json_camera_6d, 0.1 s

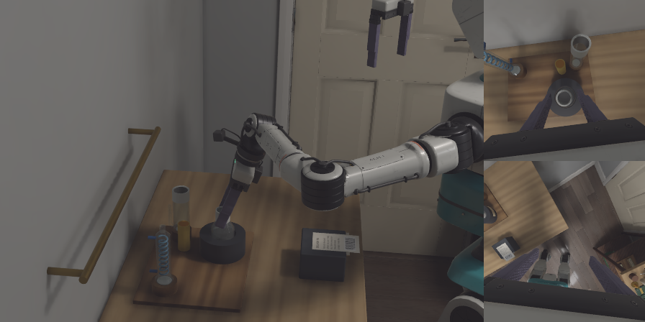R 392 -283 2051, -2 89 46, 70 -31 64, 128. L -48 133 1883, -36 82 45, 8 -45 89, 65. Camera 1100, 2 -89 -46
{"right": {"position": [0.392, -0.283, 2.051], "rotation": [-0.713, -0.332, 0.618, 0.701, -0.314, 0.640], "gripper": 0.128}, "left": {"position": [-0.048, 0.133, 1.883], "rotation": [-0.930, -0.353, -0.101, 0.075, -0.453, 0.888], "gripper": 0.065}}

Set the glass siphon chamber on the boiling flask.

{"right": {"position": [0.392, -0.283, 2.051], "rotation": [-0.712, -0.332, 0.619, 0.702, -0.313, 0.640], "gripper": 0.128}, "left": {"position": [-0.048, 0.132, 1.883], "rotation": [-0.931, -0.352, -0.101, 0.076, -0.454, 0.888], "gripper": 0.065}}
